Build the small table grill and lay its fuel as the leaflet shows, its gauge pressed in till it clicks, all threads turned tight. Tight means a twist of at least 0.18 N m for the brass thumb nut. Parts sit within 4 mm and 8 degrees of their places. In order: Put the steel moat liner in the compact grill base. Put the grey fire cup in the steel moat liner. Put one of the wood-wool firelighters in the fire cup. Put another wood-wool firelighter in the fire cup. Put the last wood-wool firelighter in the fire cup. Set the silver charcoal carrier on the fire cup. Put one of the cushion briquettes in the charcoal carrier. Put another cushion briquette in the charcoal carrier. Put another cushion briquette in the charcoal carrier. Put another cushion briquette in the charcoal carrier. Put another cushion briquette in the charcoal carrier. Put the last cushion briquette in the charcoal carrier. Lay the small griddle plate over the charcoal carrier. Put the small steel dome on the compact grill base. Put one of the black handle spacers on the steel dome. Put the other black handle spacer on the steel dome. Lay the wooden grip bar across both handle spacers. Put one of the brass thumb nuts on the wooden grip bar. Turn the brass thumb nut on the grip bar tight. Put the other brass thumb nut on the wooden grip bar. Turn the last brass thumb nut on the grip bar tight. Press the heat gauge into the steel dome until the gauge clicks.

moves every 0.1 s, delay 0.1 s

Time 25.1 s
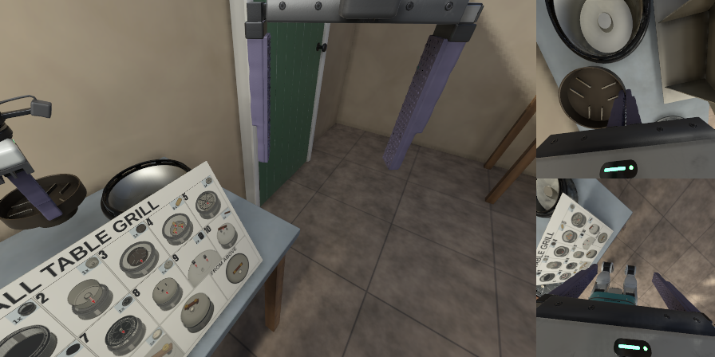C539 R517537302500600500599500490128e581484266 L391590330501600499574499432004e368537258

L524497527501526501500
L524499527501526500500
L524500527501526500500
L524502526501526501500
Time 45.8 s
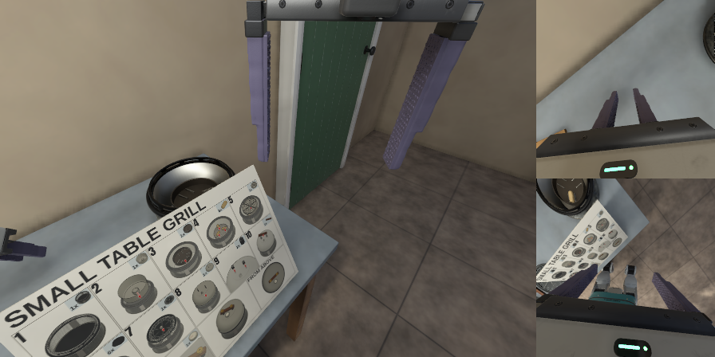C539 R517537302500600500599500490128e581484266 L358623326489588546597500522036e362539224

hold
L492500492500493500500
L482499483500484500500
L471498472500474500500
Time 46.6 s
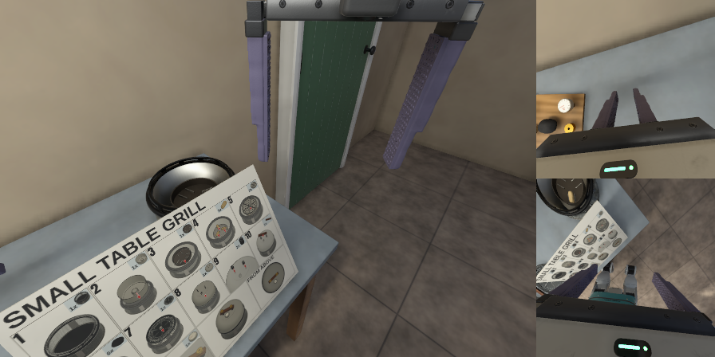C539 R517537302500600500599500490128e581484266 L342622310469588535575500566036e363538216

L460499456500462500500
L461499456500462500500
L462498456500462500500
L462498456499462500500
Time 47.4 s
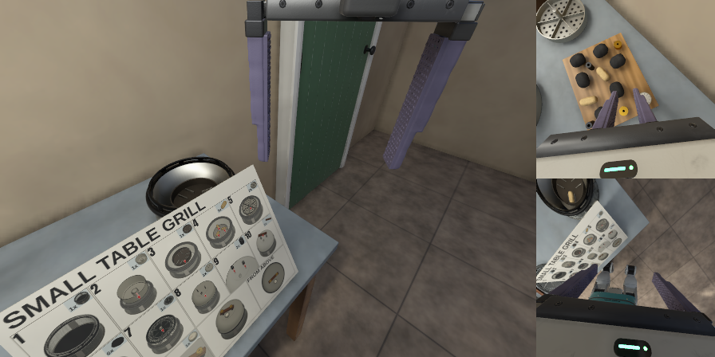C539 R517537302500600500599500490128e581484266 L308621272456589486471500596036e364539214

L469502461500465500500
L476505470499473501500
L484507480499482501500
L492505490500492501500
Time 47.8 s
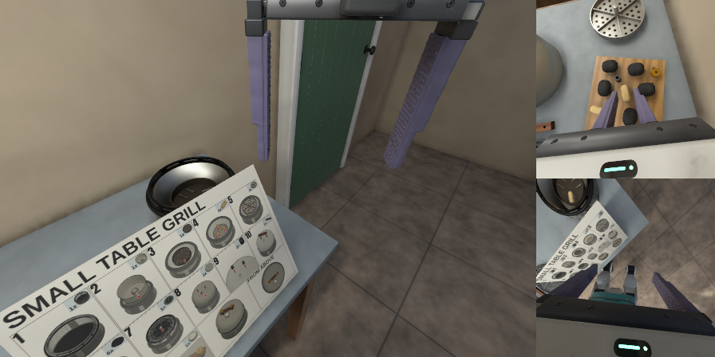C539 R517537302500600500599500490128e581484266 L295622255468589466428500569036e363540223

L497501497500498501500
L499500499
hold
hold
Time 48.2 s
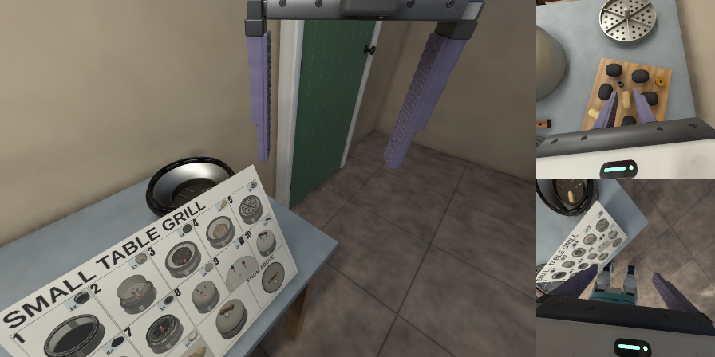C539 R517537302500600500599500490128e581484266 L293624253470588464423500563036e362541225

L501501501500502500500
L502506502500504500500
L501519502
L500529501
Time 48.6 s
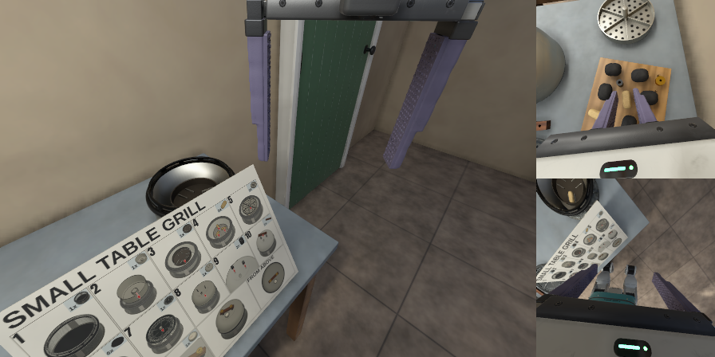C539 R517537302500600500599500490128e581484266 L294625253469588464425500566036e362541225

L500523500
L500510500
hold
hold
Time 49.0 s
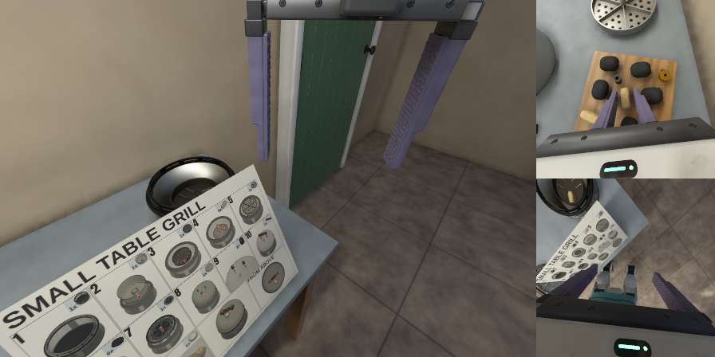C539 R517537302500600500599500490128e581484266 L294634253469588465425500566036e362541229

L500500500500500500483
hold
hold
hold
hold
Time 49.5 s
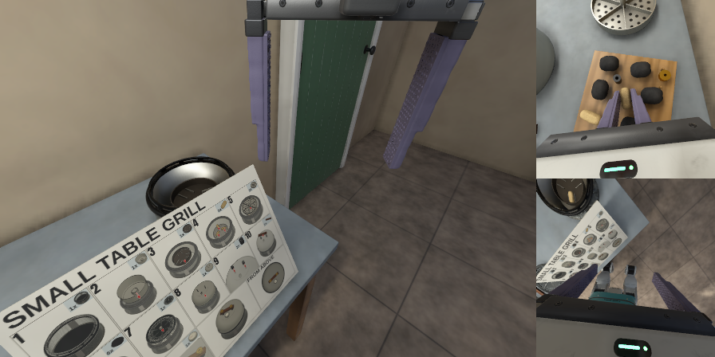C539 R517537302500600500599500490128e581484266 L294634253469588465425500566023e362541229

hold
L500500500500500500494
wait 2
L501489500
L503478502500501499500
L513472512500504499500
L525472523500507500500
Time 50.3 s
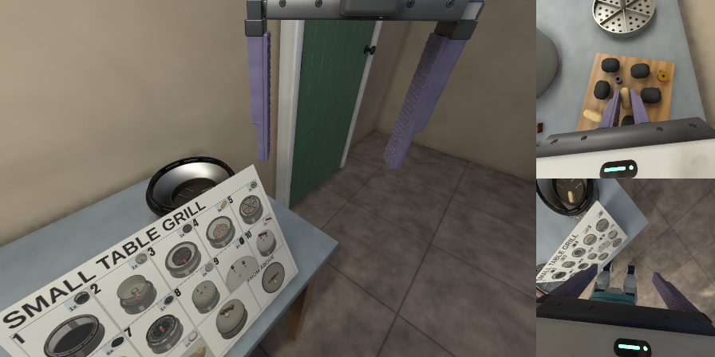C539 R517537302500600500599500490128e581484266 L294629254469588465426500567023e362541226

L536477533500509501500e500500488
L544485540500511500500e500501498
L548489545499512500500e500501507
L549490546500513499500e499501513
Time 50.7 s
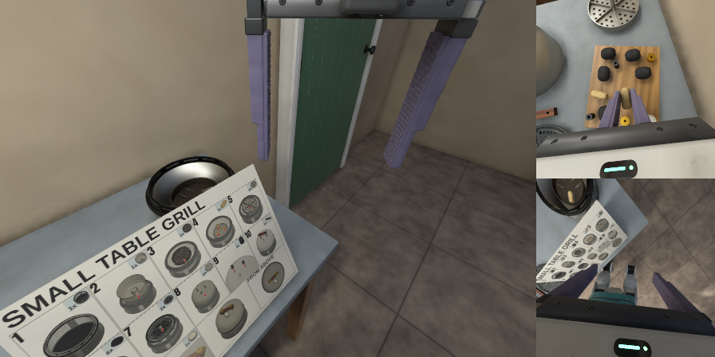C539 R517537302500600500599500490128e581484266 L308619267464588470435499576023e363540221

L549490545500513499500
L549489544500513499500
L549490545500513499500
L549490545500513500500
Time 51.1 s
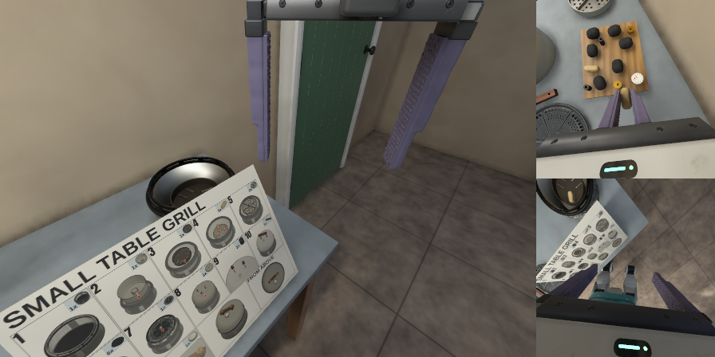C539 R517537302500600500599500490128e581484266 L327615284459588476449500586023e362540228

L550489545500513500500
L550489545500513499500
L549489546500513499500
L548490546500513500500
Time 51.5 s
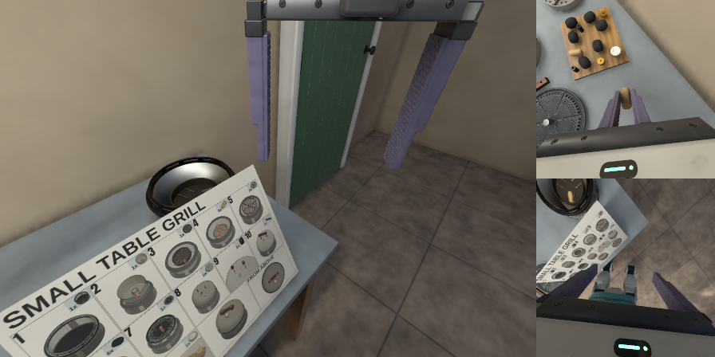C539 R517537302500600500599500490128e581484266 L351610306455588486470500595023e364541243

L549489545500512500500e515497546
L549489545500512500500e518495546
Re501501500 L549489545500513500500e522494544
L549490545500514500500e525496542
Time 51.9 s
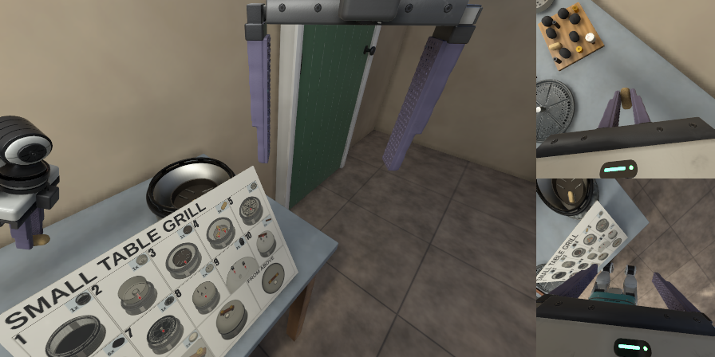C539 R517538302500600500599500490128e581484266 L373605326453588494488500599023e370540263

L550489545501513499500e528495540
L550489545501513499500
L550489545500513500500
L550491546500514500500
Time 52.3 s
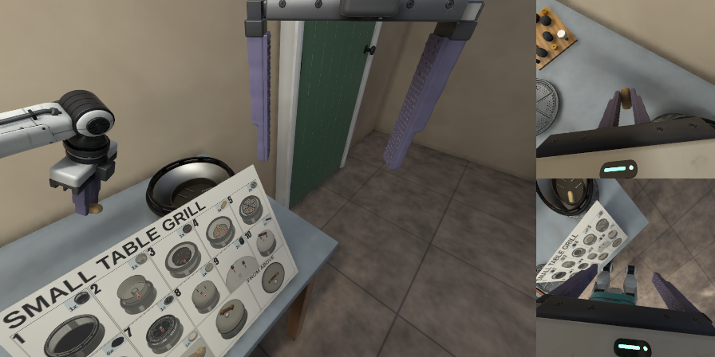C539 R517537302500600500599500490128e581484266 L394600346453588503508500600023e383538282

L550495546501514500500
L549499545501513500500e545497529
L546504542501512500500e545500525
L541510538501511500500e542505519
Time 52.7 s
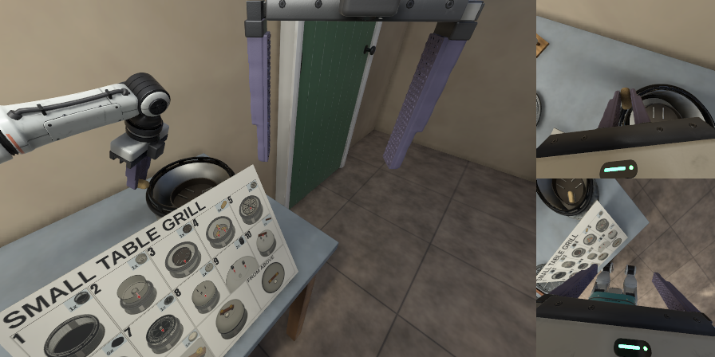C539 R517537302500600500599500490128e581484266 L416598365455588512527501596023e402536297

L532526530501509500500e535512514
L524539522501507500500e527518508
L516536516501505500500
L509526510501503500500
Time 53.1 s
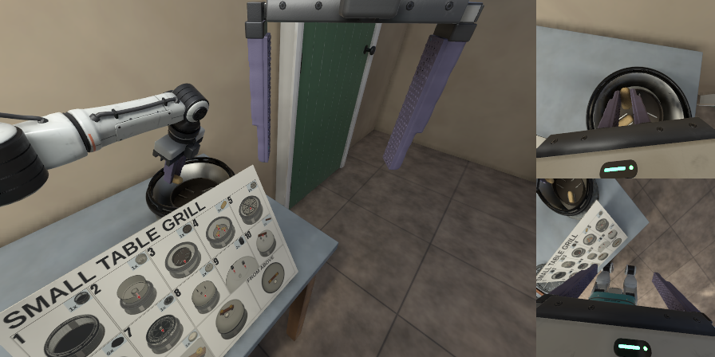C539 R517537302500600500599500490128e581484266 L431607378457588518540501592023e419541304

L504513505
hold
hold
L500500500
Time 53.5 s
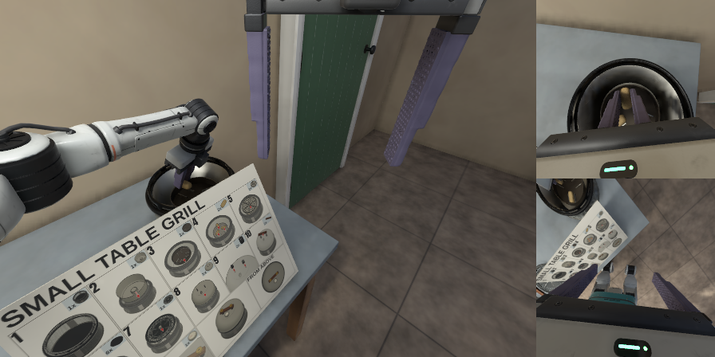C539 R517536302500600500599500490128e581484266 L434614381457588520542500591023e423544305

hold
L500502501
L499506502
L499516501
L500523500
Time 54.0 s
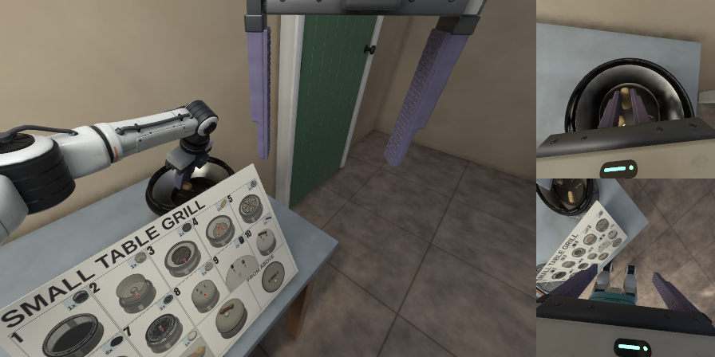C539 R517536302500600500599500490128e581484266 L434615382457588520542500591023e424545305

L500518500
L499508500500500500510
L500502500
hold
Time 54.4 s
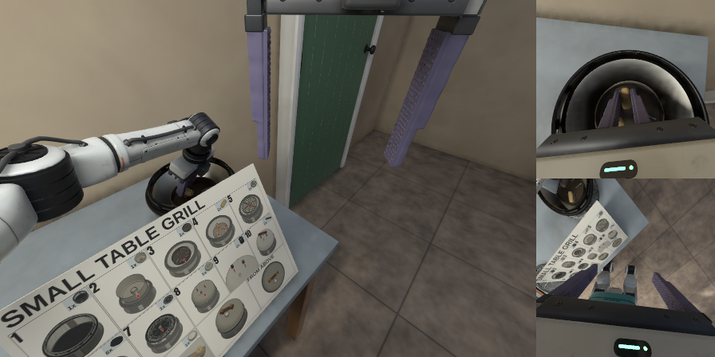C539 R517536302500600500599500490128e581484266 L434622382457588520542500591023e425548305

hold
hold
hold
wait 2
L500488500
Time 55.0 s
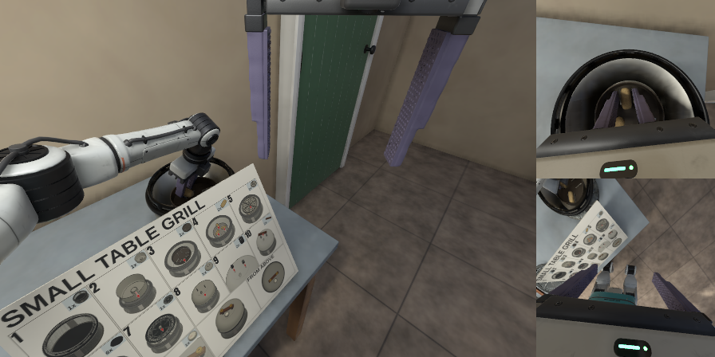C539 R517536302500600500599500490128e581484266 L434622382457588520542500591033e425549305

L499476498
L499463487e478478495
L499455475500500499503e468472493
L498451468
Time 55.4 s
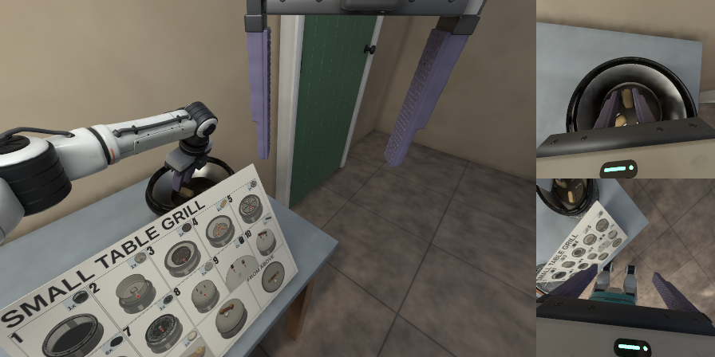C539 R517536302500600500599500490128e581484266 L434615381457588520542500591033e421543304

L498454463499500500500
L498463454
L497470446e468485483
L496473440e469474479
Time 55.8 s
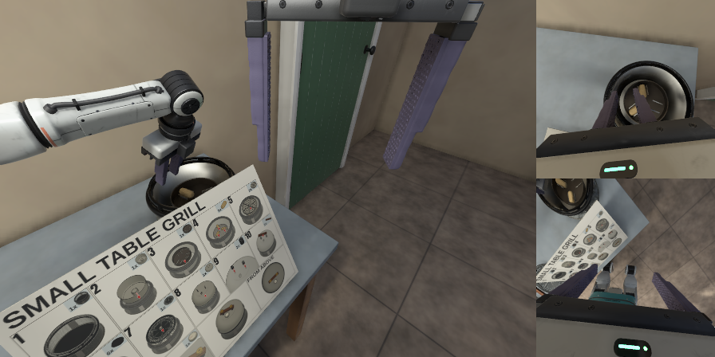C539 R517537302500600500599500490128e581484266 L433594363458588521543499590036e406535299

L496473438e473463476
L497474439e479459475
L497476444e484459474
L498483456e490468479
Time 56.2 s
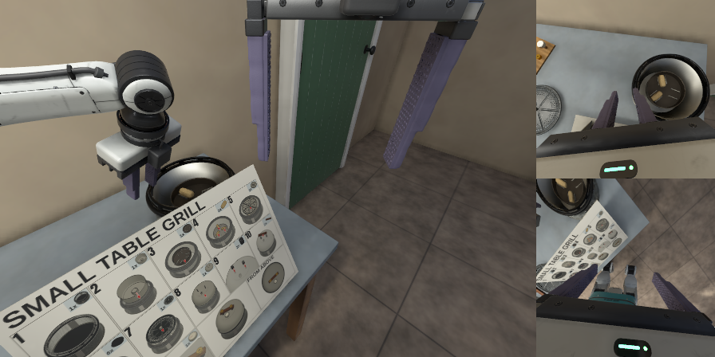C539 R517537302500600500599500490128e581484266 L432582338458588522543499590036e394521288

L499489470e495479485
L499495485e499489493
hold
hold
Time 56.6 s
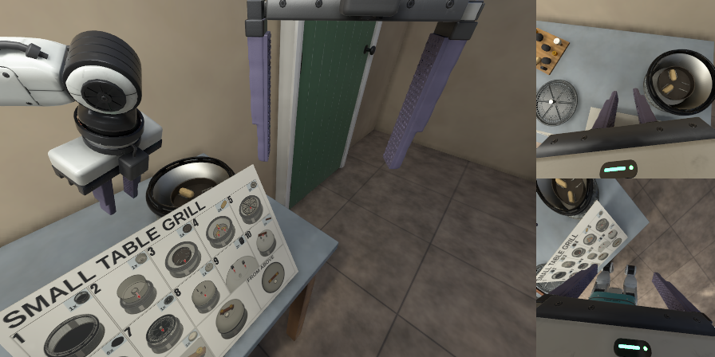C539 R517537302500600500599500490128e581484266 L431577324458588521543499590036e390511281

hold
B498500501
B491500511
B479499528
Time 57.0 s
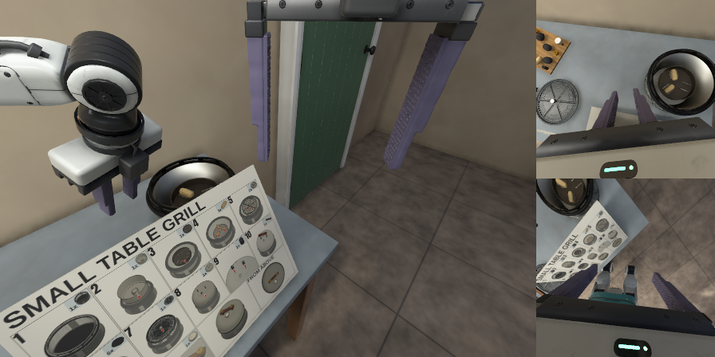C539 R517537302500600500599500490128e581484266 L431577324458588520543500590036e390511281

R498499498 L498499498 B470499541
L498499497501500500500 B469499541
B478500529
L502500502
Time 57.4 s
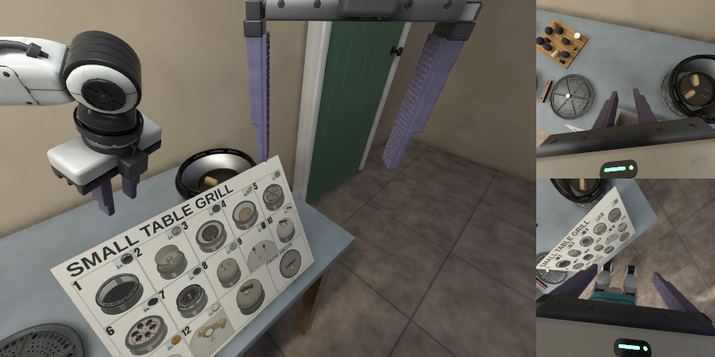C539 R516537302500600500599500490128e582484267 L431577324458588520542500591036e391511282

R503502503
hold
R500500500 L500500500
hold
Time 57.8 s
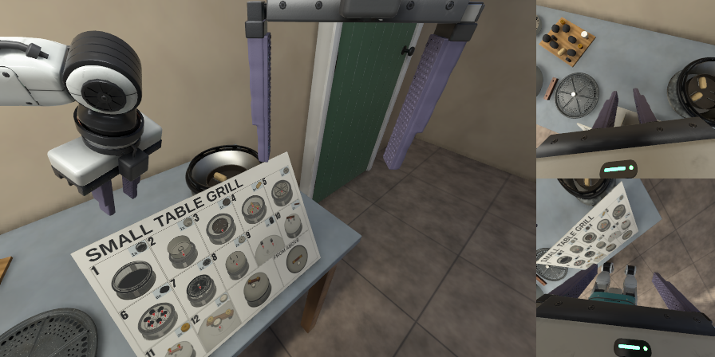C539 R517537302500600500599500490128e581484266 L431577324458588520543500590036e390511281

hold
hold
L491504496499502499500
L479509492499505498500
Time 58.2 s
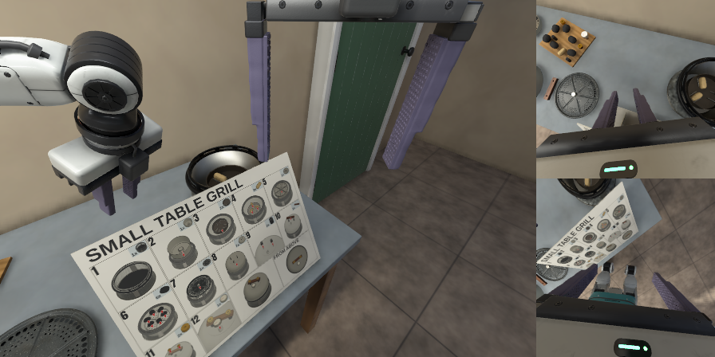C539 R517537302500600500599500490128e581484266 L431577324458588520542500591036e391511281

L464516487498509496500
L453522482497512494500
L446525479496513494500
L444525478495513494500
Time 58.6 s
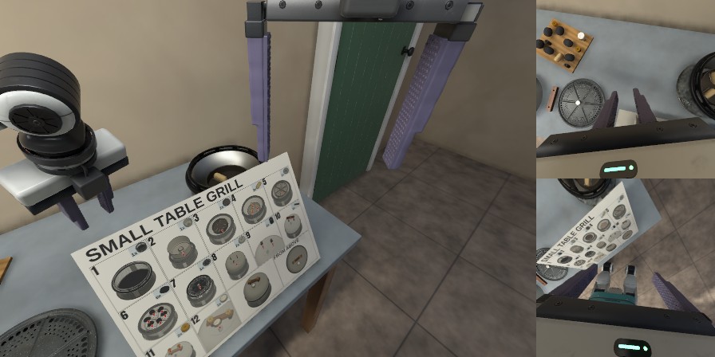C539 R517537302500600500599500490128e581484266 L417583319465591522553500585036e375521267

L444525478495514494500
L444525478495514495500
L443526477495514496500e498544439
L443526477494514496500e504538447
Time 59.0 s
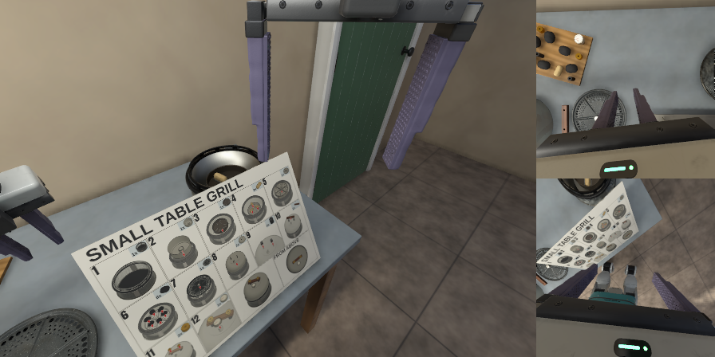C539 R517537302500600500599500490128e582484266 L393594310479595522570499572036e363543236

L444526477494514496500e508530458
L443525478494513497500e508519468
L442524477493514497500e506510478
L442524477493514497500e504505485
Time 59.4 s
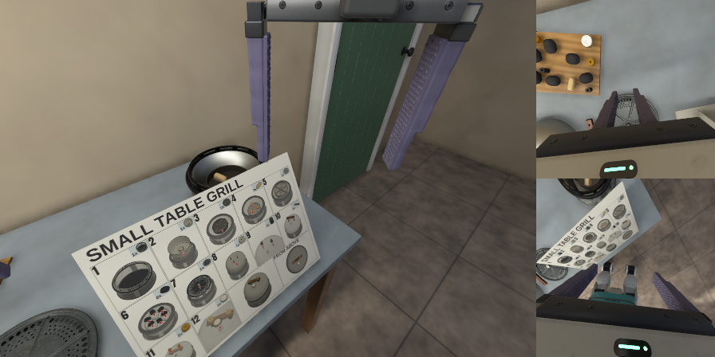C539 R517537302500600500599500490128e581484266 L368606300490598517583499556036e365557216

L442525477493514497500e501500494
L442525477493514498500e499496500
L444523478493513499500e497493507
L449521480493512499500e496491513
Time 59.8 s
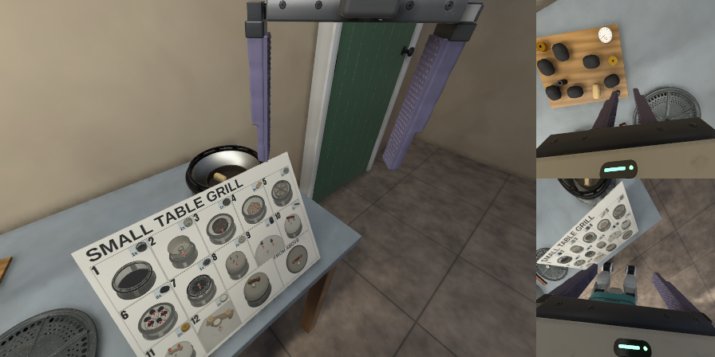C539 R517537302500600500599500490128e581484266 L343616289498600508593499537036e366557212

L461517486495509500500
L474512491497506501500
L487506496
hold
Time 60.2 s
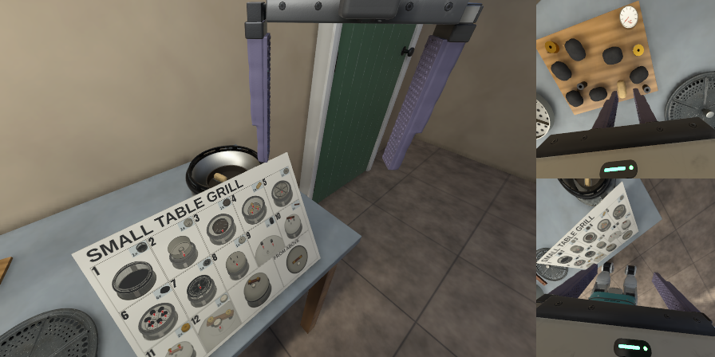C539 R517537302500600500599500490128e582484266 L326625282501600500597499524036e365554217

hold
hold
hold
hold
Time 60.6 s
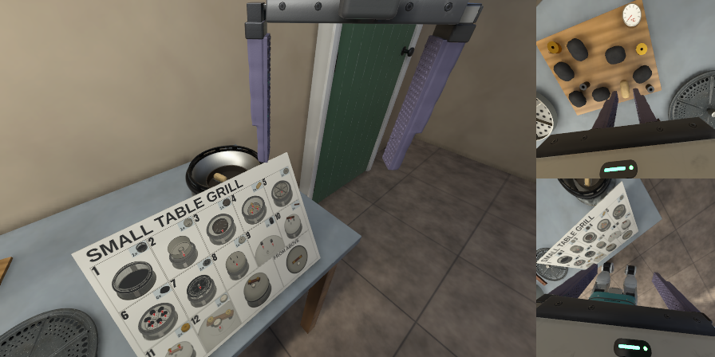C539 R517537302500600500599500490128e581484266 L325625282500600500597500523036e364554218

L500500501
hold
L500500501
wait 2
L499508500500502500500
L499516499500503500500
L499521499
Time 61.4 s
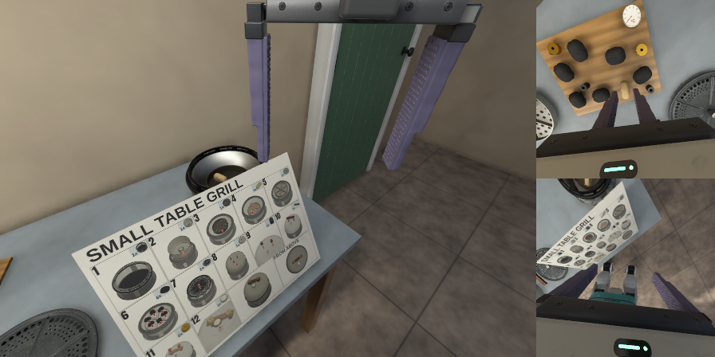C539 R517537302500600500599500490128e581484266 L325626282500600500597500522036e364554218

L499522500500501500500
L500515500
L500507500
hold
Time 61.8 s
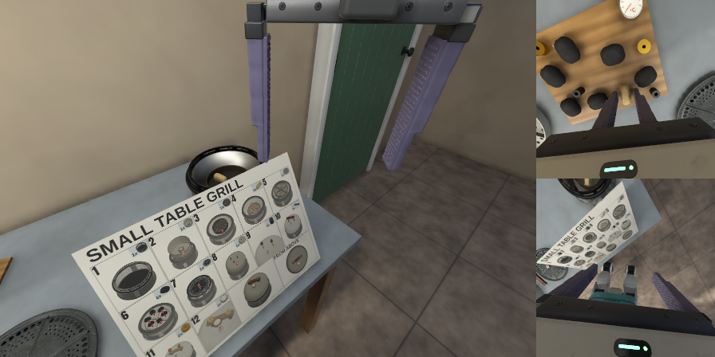C539 R517537302500600500599500490128e581484266 L325635282500600500598500520036e364554219

hold
L500500500500500500483
L500500500
hold
hold
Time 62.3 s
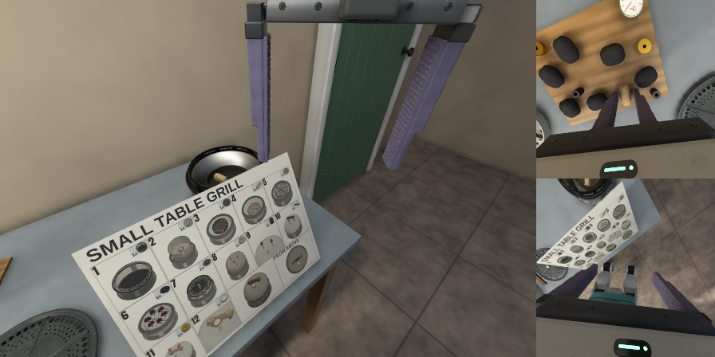C539 R517537302500600500599500490128e581484266 L324635282500600500598500520036e364554219

hold
hold
L500500500500500500494
hold
hold
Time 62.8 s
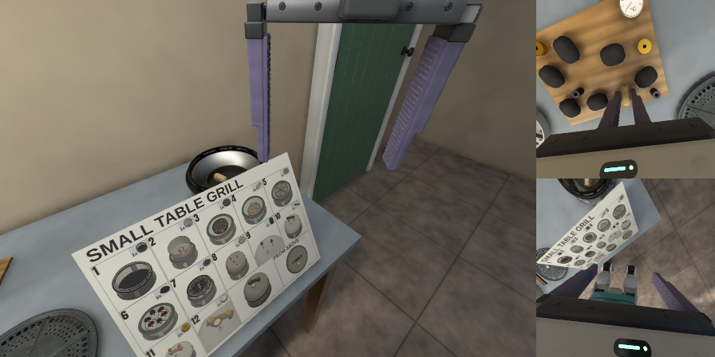C539 R517537302500600500599500490128e581484266 L324635282500600500598500520023e364554219

L500489500e500502499
L503477502e500502498
L513472512
L525473522
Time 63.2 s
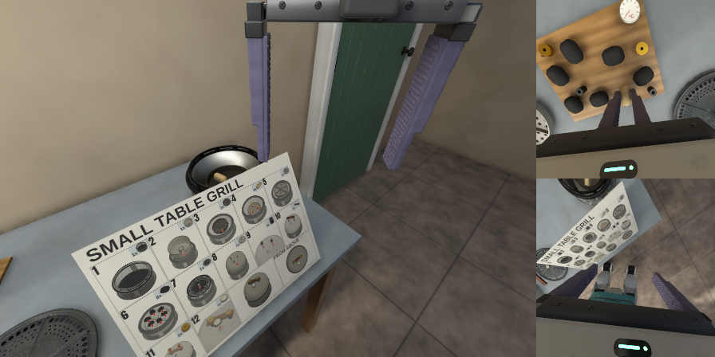C539 R517537302500600500599500490128e581484266 L326629283500600500598500520023e364554219

L537483533
L545494539
L548501543
L549502544
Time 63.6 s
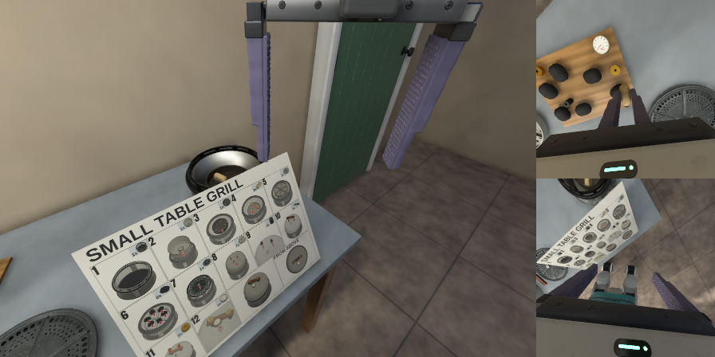C539 R517537302500600500599500490128e581484266 L340623296499600500598501520023e363551224

L550503544
L550504544
L548504542
Re500500500 L544504539e510488542
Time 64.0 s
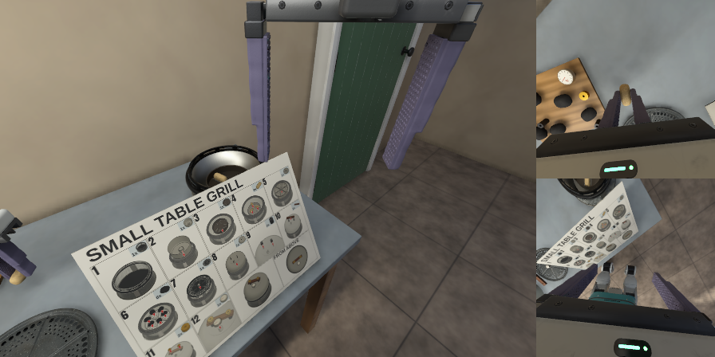C539 R517537302500600500599500490128e581484266 L364624317499600499598501520023e363541241

L534503530
L522503519
L510500510501500499500
hold
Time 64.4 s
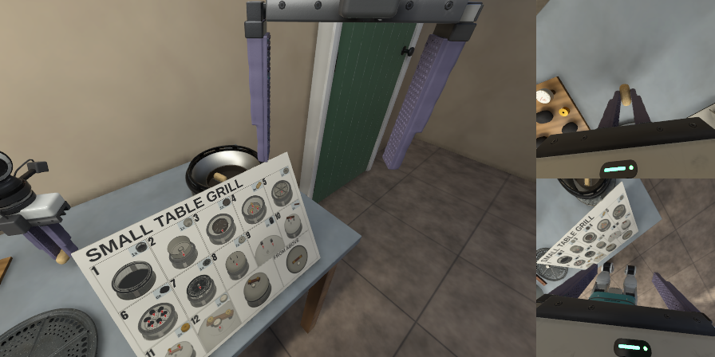C539 R517537302500600500599500490128e581484266 L377626328500600500598500520023e367537256

hold
hold
hold
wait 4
B502500495
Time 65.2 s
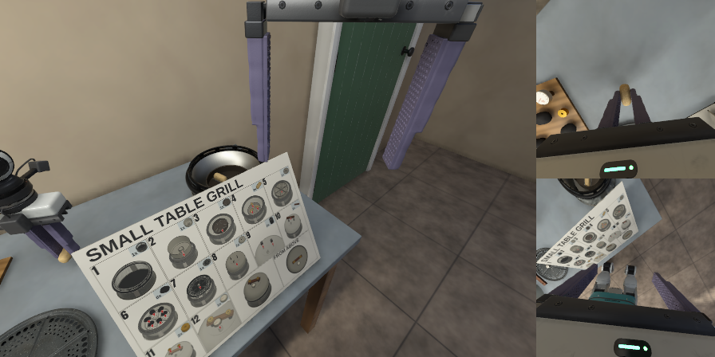C539 R517537302500600500599500490128e581484266 L377625328500600500598500520023e367537257

B507500482
B513500464
L501499502 B518499449
R502501501 L502499502 B521499441
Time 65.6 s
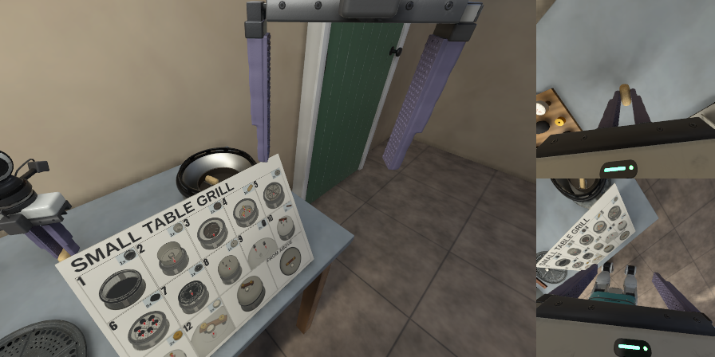C539 R517537302500600500599500490128e582484267 L377626328500600500598500520023e368537257

R502500500 B522499441
B519499448
B513499462
L499500499 B506500481
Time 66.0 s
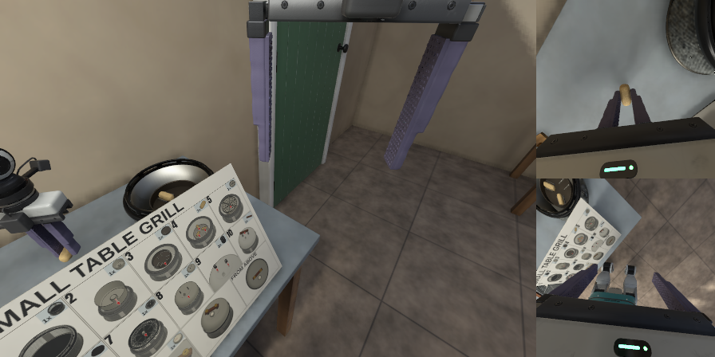C539 R517537302500600500599500490128e582484266 L377625328500600500598500520023e368537257

R498499498 L498500498
hold
L499500499
hold
